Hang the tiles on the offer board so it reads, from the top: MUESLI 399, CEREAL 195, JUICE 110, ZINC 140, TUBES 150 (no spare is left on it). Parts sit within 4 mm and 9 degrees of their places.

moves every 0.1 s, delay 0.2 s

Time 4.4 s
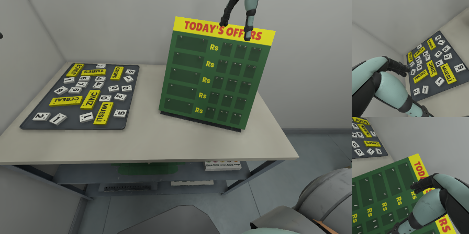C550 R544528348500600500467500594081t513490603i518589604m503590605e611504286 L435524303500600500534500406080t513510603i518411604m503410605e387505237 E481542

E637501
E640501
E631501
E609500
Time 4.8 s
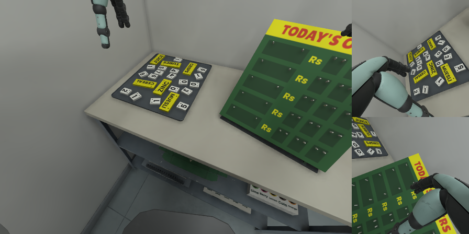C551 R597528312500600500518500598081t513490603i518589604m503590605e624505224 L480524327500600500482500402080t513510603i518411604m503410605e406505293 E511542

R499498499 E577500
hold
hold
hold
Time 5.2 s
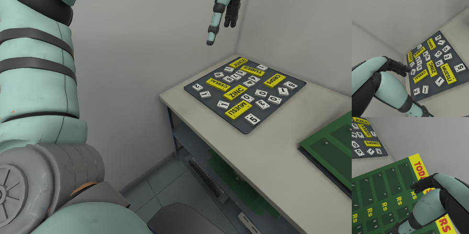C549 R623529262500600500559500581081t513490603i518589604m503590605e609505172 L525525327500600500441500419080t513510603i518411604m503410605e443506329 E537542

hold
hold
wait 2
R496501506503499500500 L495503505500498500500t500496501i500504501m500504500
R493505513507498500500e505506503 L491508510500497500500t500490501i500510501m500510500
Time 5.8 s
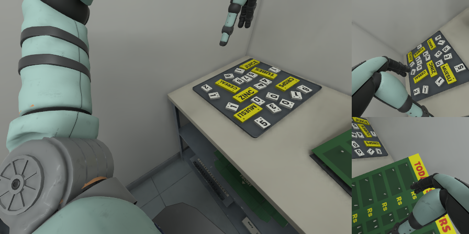C549 R624529258500600500562500579081t513490603i518589604m503590605e607505168 L528525326500600500438500421080t513510603i518411604m503410605e447506331 E539542

R490508521511496500500e508511503 L489510512500496501500t500489501i500512501m500512500
R488511528515494501500 L488510514500495501500t500488500i500511500m500512500
R486514534519492502500 L486513517500495501500t500495500i500502500m500501500
R483515538522490502500 L482517521500494502500t500484500i500509500m500505500
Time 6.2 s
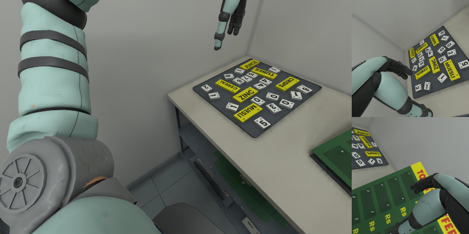C549 R621533268499599515557488581081t513490603i518589604m503590605e610509169 L524529332499600500443499418064t513499605i518423606m504422605e442509332 E539542

R482515538524488503500 L479520525499492502500t500498500i500501500m500501500
R482515537525486504500 L477522528499490502500t500487500i500508500m500506500
R482513533524485505500 L478521525500491502500t500505500i500498500m500502500
R483509527523484506500 L482517521501493501500m500501500
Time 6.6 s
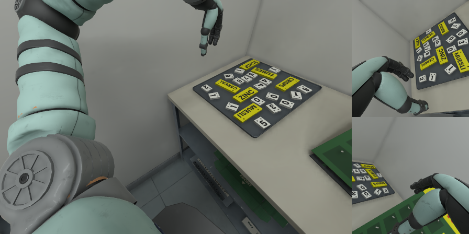C549 R614539284491590543546465582081t513490603i518589604m503590605e612512171 L517537341497600498452497413051t513491605i518428606m504425605e436513332 E539542

R483504520521484507500 L486513516500494501500
R482502514519484507500 L489509511500496501500
R483500508516486507500 L494504505
R485499503514489506500 L498500500
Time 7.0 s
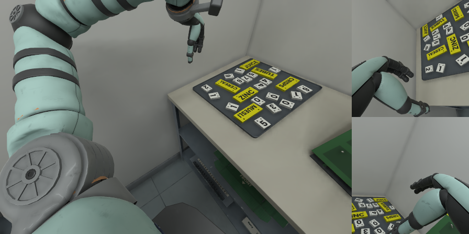C549 R606542296471570565532443576081t513490603i518589604m503590605e616517176 L510545350495600498461496408055t513494605i518427606m504427605e430517331 E539542

R485498499514491506500
R484499495516492507500
R483501489519493508500
R484502483522494509500
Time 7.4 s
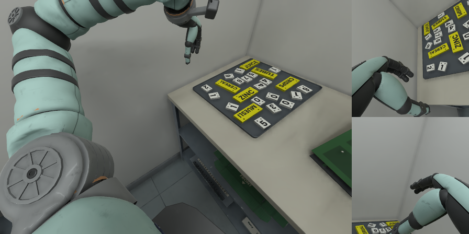C549 R598541297453552572525430567081t513490603i518589604m503590605e622534178 L508546351495600498462496408055t513495605i518426606m504427605e428518331 E539542

R482504478525496510500
R480506474526497511500
R478506471526499512500
R476505470527500512500e453580502
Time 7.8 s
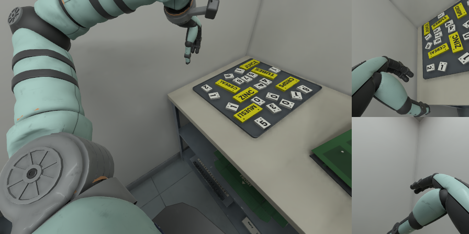C549 R590542289442519580532416543081t513490603i518589604m503590605e620568176 L509546351495600498462496408055t513495605i518426606m504427605e428518331 E539542

R474505471527501512500
R473505472526501513500
R472503474525502513500
R471501475525503513500
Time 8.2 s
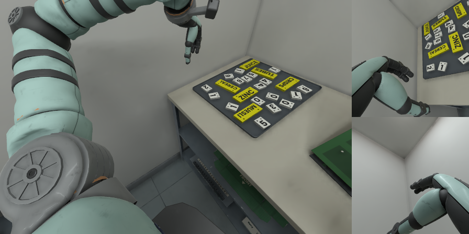C549 R580544276444476579548413508081t513490603i518589604m503590605e601603176 L509546351495600498462496408055t513495605i518426606m504427605e428518331 E539542

R471500477526503513500
R472499479525503512500
R473498481523503511500
R475496482521502510500e468510519
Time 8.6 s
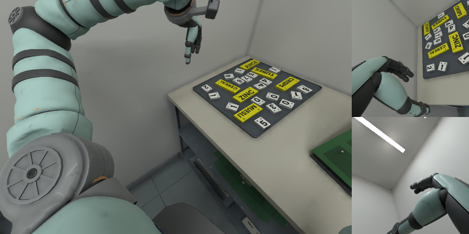C549 R568543264459434563565430470081t513490603i518589604m503590605e570623182 L509546351495600498462496408055t513495605i518426606m504427605e429518331 E539542

R479496485518501509500e482505517
R484496488514501507500e492502515
R489496491510501505500e498501512
R492497493507501503500e501500509
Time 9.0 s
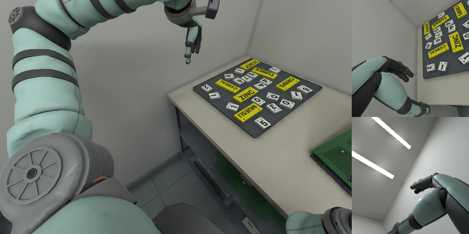C549 R560542257471416546572449453081t513490603i518589604m503590605e560625186 L509546351495600498462496408055t513495605i518426606m504427605e429518331 E539542

R496498496504500501500
hold
hold
hold
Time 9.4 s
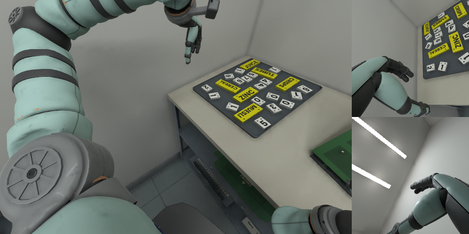C549 R558541255475411539574456448081t513490603i518589604m503590605e560626190 L509546351495600498462496408055t513495605i518426606m504427605e429518331 E539542

hold
R500498497 L500497498
L500497497
hold
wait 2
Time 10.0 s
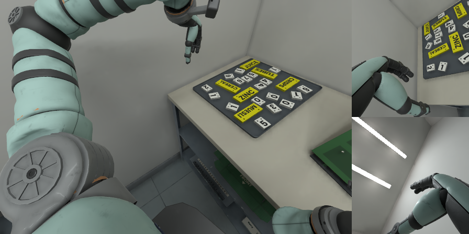C549 R558541255474412539573456448081t513490603i518589604m503590605e560626190 L509546351495600498462496408056t513495605i518426606m504427605e429518331 E539542

B500500496
B501500488
B502500477
B502500467
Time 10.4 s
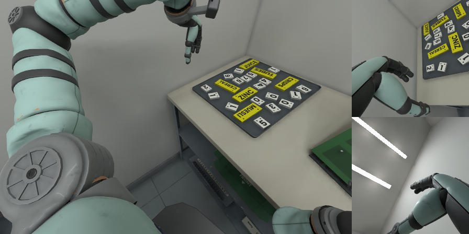C549 R558541255474412539573456448081t513490603i518589604m503590605e560626190 L509546351495600498462496408056t513495605i518426606m504427605e428518331 E539542

B502500457
B503500447
B504500440
B504500434
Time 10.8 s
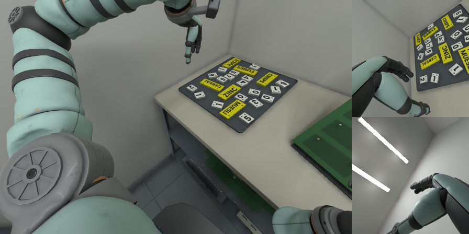C549 R558541255474412539573456448081t513490603i518589604m503590605e560626190 L509546351495600498462496408056t513495605i518426606m504427605e429518331 E539542

B504500429
B505501425
B505501423
B505500423
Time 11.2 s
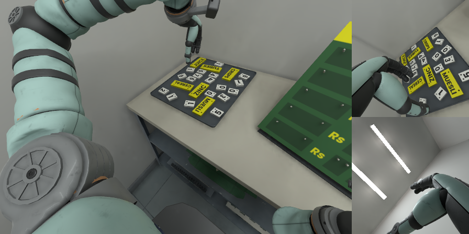C549 R558541255474412539573456448081t513490603i518589604m503590605e560626192 L509546351495600498462496408056t513495605i518426606m504427605e425518329 E539542

B505500425
B505500428
B504500432
B504500437
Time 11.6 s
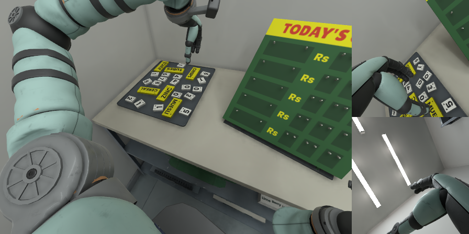C549 R558541255474412539573456448081t513490603i518589604m503590605e560626191 L509546351495600498462496408056t513495605i518426606m504427605e425518329 E539542

R499498498 B503500445
B503500454
B502500463
B502500473
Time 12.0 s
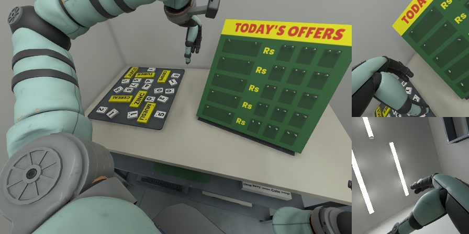C549 R558541255474412539573456448081t513490603i518589604m503590605e560626191 L509546351495600498462496408056t513495605i518426606m504427605e426518330 E539542

B501500484
B500500494
hold
hold
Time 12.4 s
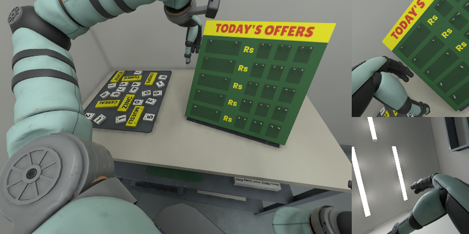C549 R558541255474412539574456448081t513490603i518589604m503590605e559626190 L509546351495600498462496408056t513495605i518426606m504427605e428518331 E539542

hold
hold
hold
hold
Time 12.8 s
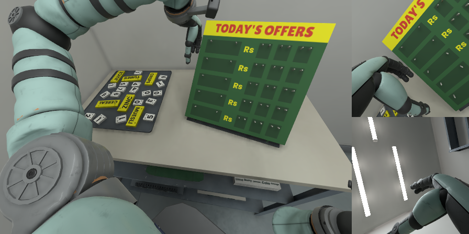C549 R558541255474412539573456448081t513490603i518589604m503590605e560626190 L509546351495600498462496408056t513495605i518426606m504427605e429518331 E539542

L499499499
L495503503500499500500
L491508508500497500500
L485514513500495500500
L480520518500494500500
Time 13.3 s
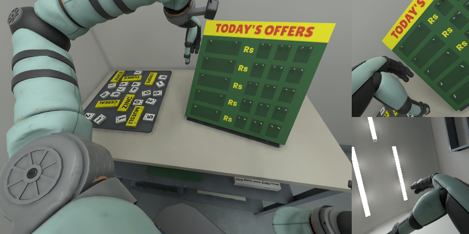C549 R558541255474412539573456448081t513490603i518589604m503590605e560626190 L508547352495600498462496407056t513495605i518426606m504427605e428518331 E539542

L474525523500492500500
L469529527500491500500
L466532530501490500500
L464534530501489500500
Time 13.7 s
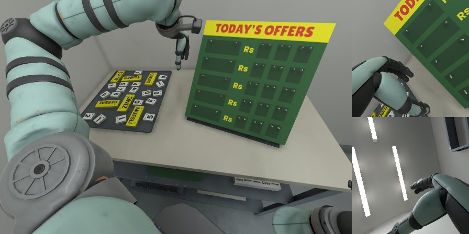C549 R558541255474412539573456448081t513490603i518589604m503590605e560626190 L497558362495600497473496404056t513495605i518426606m504427605e418523328 E539542

L463535530501489499500
L463535530501489499500
L462534529502490500500
L461534528502490500500
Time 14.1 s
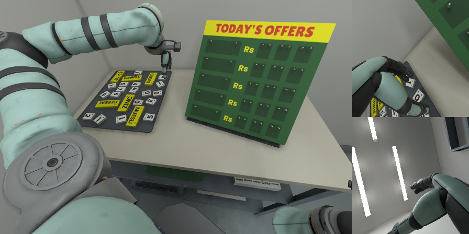C549 R558541255474412539573456448081t513490603i518589604m503590605e560626190 L481574376497600496489496401056t513495605i518426606m504426605e411526323 E539542

L461535527502489499500
L461535526502490499500
L464533523502491499500
L469530520502492499500
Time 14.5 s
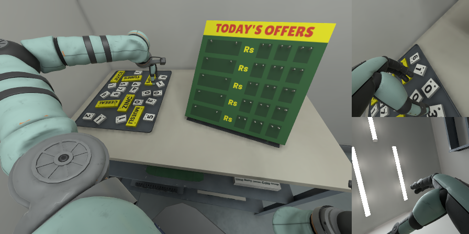C549 R558541255474412539573456448081t513490603i518589604m503590605e560626190 L466588387498600498503498400056t513495605i518426606m504426605e408527321 E539542

L476527515502494499500
L483522511501496499500
L489516506501497500500
L494510502501498500500
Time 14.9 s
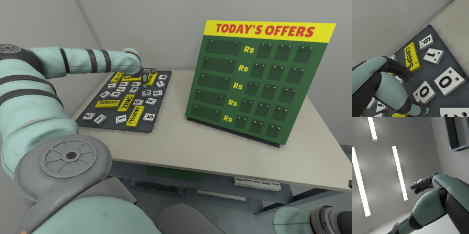C549 R558541255474412539573456448081t513490603i518589604m503590605e560626190 L452603396500600500515500401056t513495605i518426606m504426605e408531322 E539542

L498504500
hold
hold
hold
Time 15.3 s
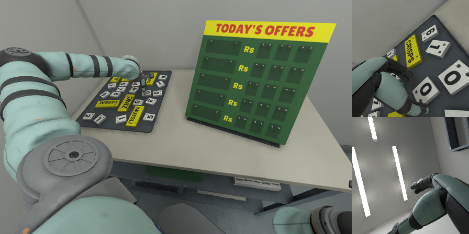C549 R558541255474412539573456448081t513490603i518589604m503590605e560626190 L448608399500600500518500402056t513495605i518426606m504426605e409533323 E539542

hold
L500498499
L500500499
L500503499
L501504499
L501503500
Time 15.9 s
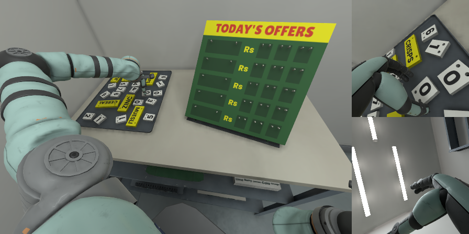C549 R558541255474412539573456448081t513490603i518589604m503590605e560626190 L448609399500600500518500402056t513495605i518426606m504426605e409533324 E539542

L500503500
L500503499
L500503498
L500503498
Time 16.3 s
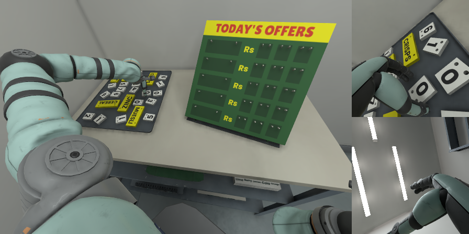C549 R558541255474412539573456448081t513490603i518589604m503590605e560626190 L448612399500600500518500402056t513495605i518426606m504426605e409534324 E539542

L500502499
L500501499
L501501499
L501501498
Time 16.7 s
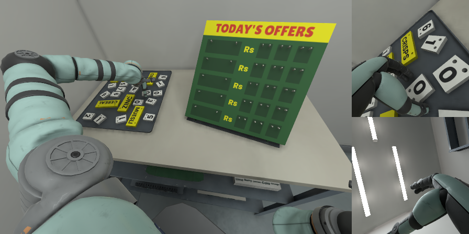C549 R558541255474412539573456448081t513490603i518589604m503590605e560626190 L448614399500600500518500402056t513495605i518426606m504426605e410535325 E539542

L500502498
L500502499
L500501499
L500501499
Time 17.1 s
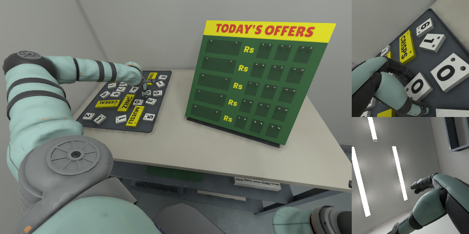C549 R558541255474412539573456448081t513490603i518589604m503590605e560626190 L448615399500600500518500402056t513495605i518426606m504426605e410535325 E539542

L500501498
L500502498
L500502499
L500499499
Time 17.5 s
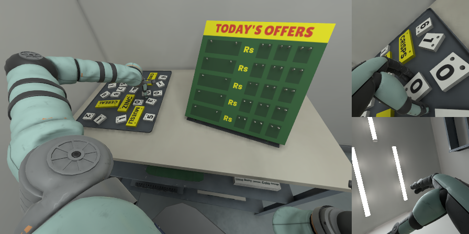C549 R558541255474412539573456448081t513490603i518589604m503590605e560626190 L448616399500600500518500402055t513494605i518426606m504426605e410536326 E539542

Lt500501499
hold
hold
hold
Li500500499
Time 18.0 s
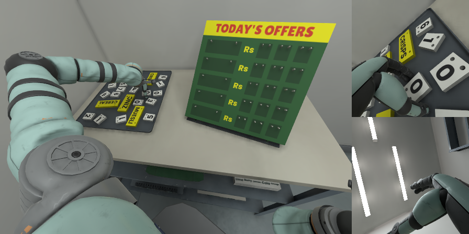C549 R558541255474412539573456448081t513490603i518589604m503590605e560626190 L448616399500600501518501402056t513495604i518426606m504426605e410536326 E539542

Lt500493500i500503499m500504500
Lt500493501i500504500m500505500
L500500499i500506500
Lt500495500i500506500m500505500
Li500505500m500505500
L500500499t500496500i500505500m500505500
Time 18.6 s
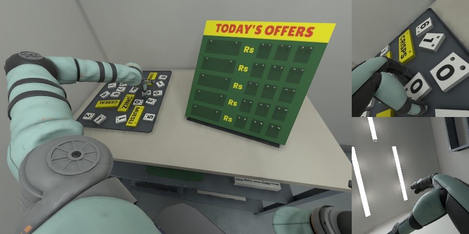C549 R558541255474412539573456448081t513490603i518589604m503590605e560626190 L448616399500600500518500402048t513491604i518430605m504430605e410536326 E539542

Lt500496500i500505500m500505500
Lt500496500i500505500m500505500
L500499499t500495500i500504500m500505500
L500497499i500504500m500505500
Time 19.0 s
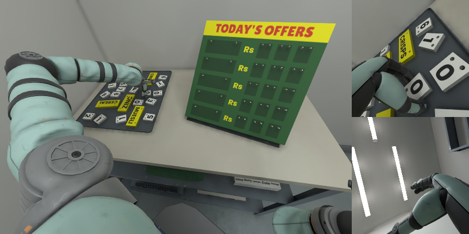C549 R558541255474412539573456448081t513490603i518589604m503590605e560626190 L448616399500600500518500402040t512488604i518436605m504435605e410536326 E539542

L500493499t501500500i500504500m500502500
L500488499t500495500i500502500
L503484497500502501500t501487498i500506499m500503499
L509480493501505501500t501479495i500510497m500505498
